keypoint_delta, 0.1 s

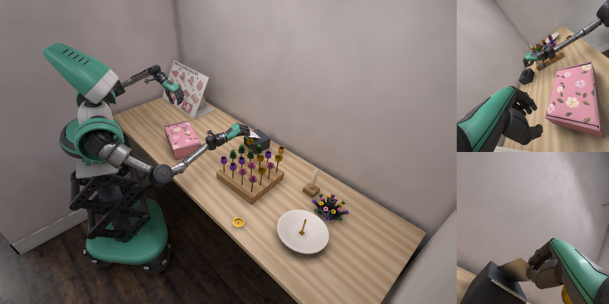R 96 890 1244, 80 49 33, 42 -87 27, 0, tips 15 40 124, 22 52 125, 4 51 126, -12 47 121, -28 49 109. L -328 820 1464, 15 99 -7, -87 17 46, 30, tips 15 -24 125, 21 -69 126, 4 -69 125, -12 -70 122, -28 -72 109. Base. Camera 1026, 0 64 77, 100 1 0

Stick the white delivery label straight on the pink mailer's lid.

R498479499499505499502497501t501509497i499494498m500497498r500500500l500501500 L500500500496501502503499498t500500500i500501500m500500501r500500500l500500500 B500500500
